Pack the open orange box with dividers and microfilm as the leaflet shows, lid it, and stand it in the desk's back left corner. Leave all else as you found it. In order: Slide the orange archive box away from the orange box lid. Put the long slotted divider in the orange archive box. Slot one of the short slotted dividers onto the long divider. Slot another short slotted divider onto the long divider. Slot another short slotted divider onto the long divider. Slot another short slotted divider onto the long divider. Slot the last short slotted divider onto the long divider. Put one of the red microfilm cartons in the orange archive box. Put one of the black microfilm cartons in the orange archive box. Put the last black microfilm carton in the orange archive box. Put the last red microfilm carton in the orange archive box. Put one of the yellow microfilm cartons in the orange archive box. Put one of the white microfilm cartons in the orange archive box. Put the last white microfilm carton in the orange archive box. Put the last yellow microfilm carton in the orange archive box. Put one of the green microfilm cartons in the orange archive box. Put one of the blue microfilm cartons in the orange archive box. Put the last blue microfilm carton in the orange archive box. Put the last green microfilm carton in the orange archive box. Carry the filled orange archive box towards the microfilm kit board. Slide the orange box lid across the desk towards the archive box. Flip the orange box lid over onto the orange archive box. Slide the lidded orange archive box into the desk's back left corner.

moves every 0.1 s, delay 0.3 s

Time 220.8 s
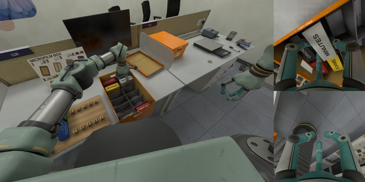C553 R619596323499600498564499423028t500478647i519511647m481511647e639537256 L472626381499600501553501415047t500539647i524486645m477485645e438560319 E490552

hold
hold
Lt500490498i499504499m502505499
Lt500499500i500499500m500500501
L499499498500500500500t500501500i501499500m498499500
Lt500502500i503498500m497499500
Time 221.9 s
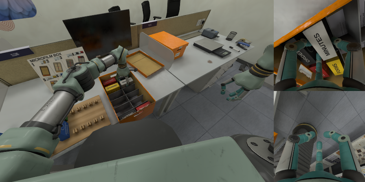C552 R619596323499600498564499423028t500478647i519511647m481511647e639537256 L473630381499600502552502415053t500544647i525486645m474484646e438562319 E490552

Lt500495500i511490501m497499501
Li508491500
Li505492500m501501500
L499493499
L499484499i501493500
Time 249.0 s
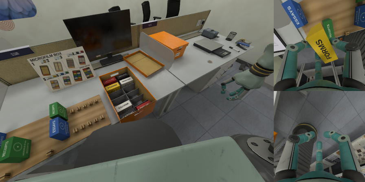C552 R619595324499600498564499423028t500478647i519511647m481511647e640538258 L330590264500600500574500567043t500538647i520484644m482484644e356544200 E490552

L567494542500483499500
L567494542500483500500m506513496
L567494541500483500500
L568494540501483500500
L569494539501483499500e500499564
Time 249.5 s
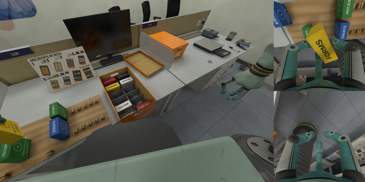C552 R619595324499600498564499423028t500478647i519511647m481511647e640538257 L355588280500600500558500582043t500538647i520485644m482484645e353545212 E490552

L570495537501483499500e503497567
L570495536501483499500
L571495534501483500500
L571495533501483500500
L572496532500483499500i496510497m505514495
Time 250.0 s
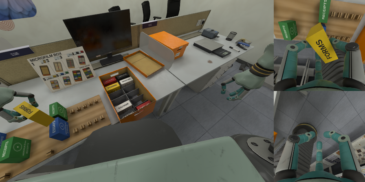C552 R619595324499600498564499423028t500478647i519511647m481511647e640538257 L381587296500600501538499592043t500539647i520485644m481484645e351545235 E490552

L573496530500482499500
L574497529500482499500
L574496527501483499500
L575497526501483499500
L575497524501483499500
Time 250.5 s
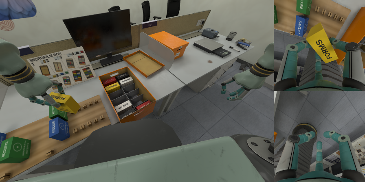C552 R619595324499600498564499423028t500478647i519511647m481511647e640538257 L408585309499600501517499599043t500539647i520485644m481485645e358545264 E490552

L575498523501483500500
L576498521501483500500
L576498520501483500500
L576498518501483499500e567496548
L576498517500483499500e568491542
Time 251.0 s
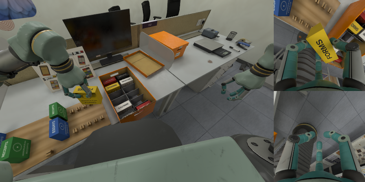C552 R619595324499600498564499423028t500478647i519511647m481511647e640538257 L437585319500600501494499600043t500539647i520485644m481485645e376547292 E490552

L576498517501483499500i497509497m504513496e569493537
L577498516501483499500
L576498516501484499500
L574498515501484500500e572492522
L569498515501485500500i498509498
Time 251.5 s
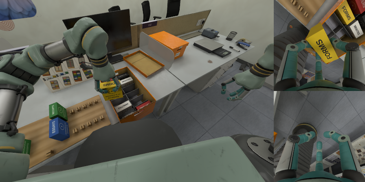C552 R619595323499600498564499423028t500478647i519511647m481511647e640538256 L466585327499600501472499596043t500539647i520485644m481485645e401545310 E490552

L558498512501487500500
L545498509501490499500
L527498505
hold
L504499500
